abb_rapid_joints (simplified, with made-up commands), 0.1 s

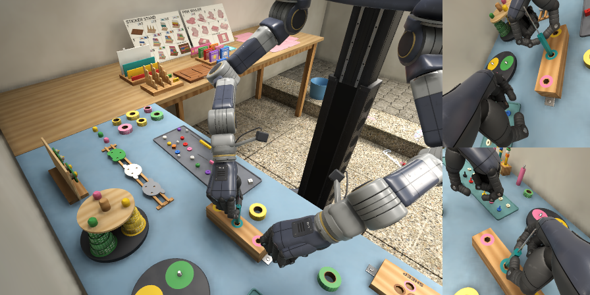R joints 12 56 -69 62 58 -48 16, 585 70 896, -13 28 -95, 86 52 3, 2, tips 18 34 106, 19 57 108, 6 45 62, -10 43 56, -22 41 51. L joints 43 51 -58 67 67 -68 -43, 595 223 902, 2 -2 -100, -66 75 -2, 12, tips 18 -28 106, 18 -66 108, 7 -44 74, -10 -40 66, -22 -39 59. Torso joints 630. Base. Camera 907 356 1444, -53 -58 -62, -74 67 0
T_ROB_R: MoveAbsJ [11.8,55.5,-69.1,62.2,58.2,-48.0,15.6], v10, fine, tool0;
T_ROB_R: g_MoveTo 2.1;
T_ROB_R: Set_thumb [18.1,33.9,106.2];
T_ROB_R: Set_index [18.9,56.7,108.4];
T_ROB_R: Set_middle [6.2,45.3,62.4];
T_ROB_R: Set_ring [-10.1,43.2,55.6];
T_ROB_R: Set_little [-21.8,41.4,50.7];
T_ROB_L: MoveAbsJ [43.2,51.1,-57.8,66.8,66.9,-68.3,-43.1], v10, fine, tool0;
T_ROB_L: g_MoveTo 12.2;
T_ROB_L: Set_thumb [17.9,-27.7,106.5];
T_ROB_L: Set_index [17.6,-66.1,108.0];
T_ROB_L: Set_middle [6.5,-43.5,73.8];
T_ROB_L: Set_ring [-10.0,-40.0,65.7];
T_ROB_L: Set_little [-21.7,-38.6,59.3];
Set_torso [630.2];
Set_base [0.0,0.0,0.0];

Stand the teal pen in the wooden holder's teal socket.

T_ROB_R: MoveAbsJ [11.8,55.0,-69.2,61.7,58.1,-47.4,15.0], v40, fine, tool0;
T_ROB_R: g_MoveTo 0.0;
T_ROB_R: Set_thumb [18.3,36.7,104.0];
T_ROB_R: Set_index [19.8,50.9,105.3];
T_ROB_R: Set_middle [6.2,44.6,63.2];
T_ROB_R: Set_ring [-10.2,43.5,55.4];
T_ROB_R: Set_little [-21.4,41.4,50.7];
T_ROB_L: g_MoveTo 12.4;
T_ROB_L: Set_thumb [18.0,-27.1,106.9];
T_ROB_L: Set_index [17.5,-66.1,108.0];
T_ROB_L: Set_middle [6.5,-43.6,73.9];
T_ROB_L: Set_little [-21.5,-38.6,59.5];
Set_base [0.0,-0.1,0.0];
